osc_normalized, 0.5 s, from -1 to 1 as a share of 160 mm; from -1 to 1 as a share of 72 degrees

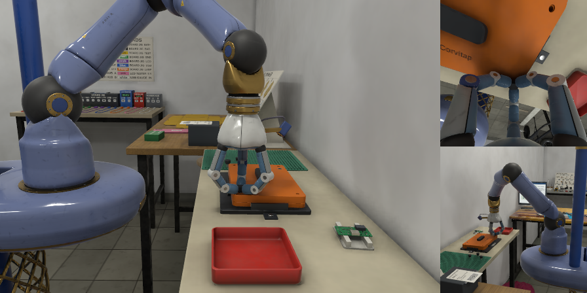R 445 -108 834, 0 0 -100, -12 -99 0, 10, tips 0 -13 132, 11 6 131, -12 7 132. Base. Camera 398 -673 1047, 1 98 -22, 100 -1 1

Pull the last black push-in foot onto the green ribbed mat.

[-0.004, -0.008, 0.008, -0.001, 0.000, 0.763, 1.00, 0.000, 0.000, 0.000, 0.000, 0.000, 0.000, -0.005, -0.009, -0.005, 0.000, 0.000, 0.000]
